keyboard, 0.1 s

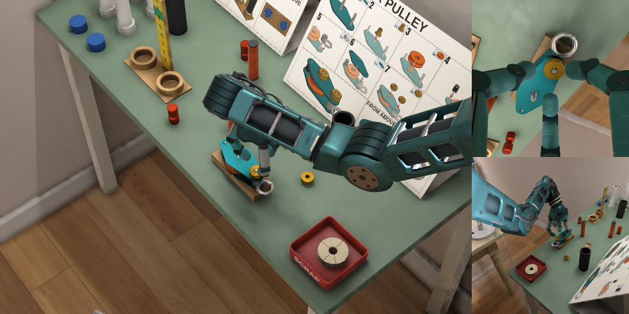R 9 1217 917, 0 100 0, -77 0 -63, 35, tips 0 -26 152, 22 13 153, -23 13 152. Base. Camera 1316, -2 80 60, 100 3 0

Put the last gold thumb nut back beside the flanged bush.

> d10 f3 w1 q3 z7
